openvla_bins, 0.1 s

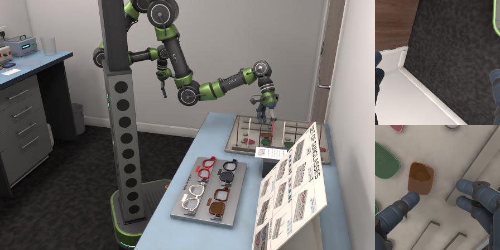R 354 -10 1557, 1 89 45, -33 -43 84, 44, tips 0 -31 145, 12 30 147, -12 30 147. L -75 -216 2092, 55 75 37, -83 52 18, 126, tips 0 75 145, 12 -74 147, -12 -74 147. Base. Camera 1652, -2 -90 -44

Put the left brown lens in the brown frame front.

128 131 126 128 128 128 91 128 128 128 128 128 128 128 128 128 128 128 128 128 128 128 255 128 128 128 128 128 128 128 128 128 128 128 128
